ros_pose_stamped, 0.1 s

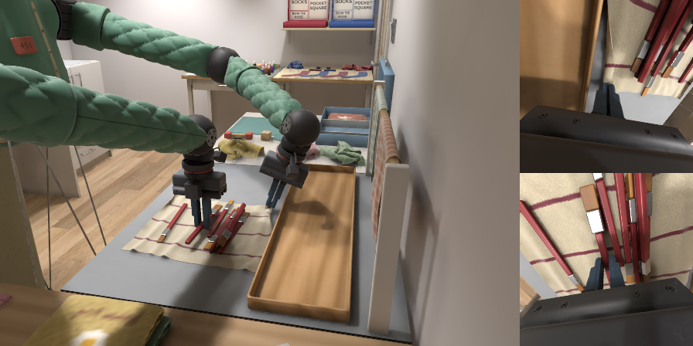R 641 -237 29, 0 0 -100, 99 -16 0, 11. L 790 -115 28, -33 3 -94, -94 10 34, 2. Base. Camera 875 -1063 494, -11 92 -38, 99 12 -1
right_pose: {position: {x: 0.6406, y: -0.2372, z: 0.0288}, orientation: {x: 0.762, y: 0.648, z: 0.001, w: 0.001}}
right_gripper: {position: 0.0113}
left_pose: {position: {x: 0.7903, y: -0.1153, z: 0.0276}, orientation: {x: 0.660, y: -0.731, z: -0.125, w: 0.116}}
left_gripper: {position: 0.0024}
base: {forward: 0.0000, left: 0.0000, turn_left: 0.000}

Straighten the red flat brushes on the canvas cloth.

right_pose: {position: {x: 0.6445, y: -0.2377, z: 0.0363}, orientation: {x: 0.762, y: 0.648, z: 0.001, w: 0.001}}
right_gripper: {position: 0.0091}
left_pose: {position: {x: 0.7903, y: -0.1153, z: 0.0275}, orientation: {x: 0.661, y: -0.731, z: -0.124, w: 0.116}}
left_gripper: {position: 0.0055}
